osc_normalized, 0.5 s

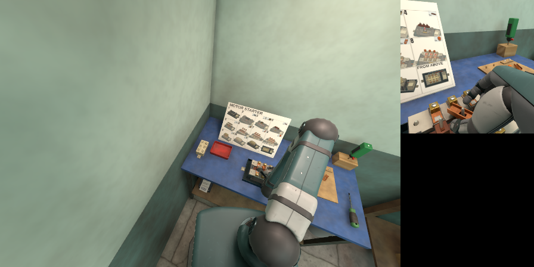R 457 -183 96, 61 19 -77, 38 -92 7, 19, tips 15 23 124, 15 70 125, 7 44 74. Base. Camera 15 180 956, 62 6 -78, 9 -100 0

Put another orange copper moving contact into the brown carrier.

[0.136, 0.018, 0.017, -0.304, 0.284, 0.366, 0.47, 0.000, 0.000, 0.000, 0.000, 0.000, 0.000, 0.000, 0.000, 0.000, 0.000, 0.000, 0.000]
